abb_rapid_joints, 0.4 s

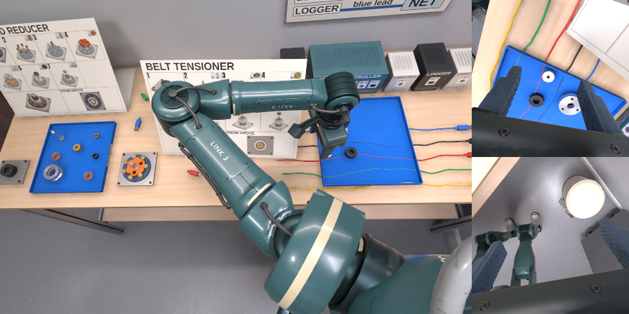R joints -17 126 17 112 -59 75 -152, 388 -354 256, 0 0 -100, 0 -100 0, 110. L joints 98 76 -101 132 -90 86 10, 328 288 139, -1 0 -100, 71 70 0, 66. Torso joints 433. Base. Camera -14 255 790, 28 28 -92, 52 -85 -10
T_ROB_R: MoveAbsJ [-16.7,125.7,16.8,111.7,-58.9,75.4,-151.8], vmax, fine, tool0;
T_ROB_R: g_MoveTo 110.0;
T_ROB_L: MoveAbsJ [98.2,75.7,-101.3,131.9,-90.4,86.4,10.3], vmax, fine, tool0;
T_ROB_L: g_MoveTo 65.9;
Set_torso [432.7];
Set_base [0.0,0.0,0.0];

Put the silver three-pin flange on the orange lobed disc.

T_ROB_R: MoveAbsJ [-16.4,125.7,16.9,111.6,-58.7,75.7,-151.9], vmax, fine, tool0;
T_ROB_L: MoveAbsJ [93.0,59.2,-104.2,111.9,-93.2,78.5,-0.1], vmax, fine, tool0;
Set_torso [430.7];
